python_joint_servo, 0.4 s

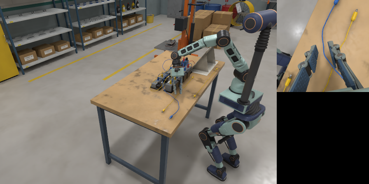R joints -61 33 -26 94 43 73 52, 305 419 109, -40 26 -88, 57 82 -2, 29. Torso joints 279. Base. Camera -559 1472 944, 67 -51 -53, -62 -79 -2
arm.servo_j([-1.059, 0.575, -0.456, 1.645, 0.754, 1.275, 0.915])
arm.gripper.move(0.029)
torso.move(0.279)
base.move(0.000, 0.000, 0.000)

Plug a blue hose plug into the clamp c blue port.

arm.servo_j([-1.006, 0.575, -0.373, 1.789, 1.035, 1.164, 0.902])
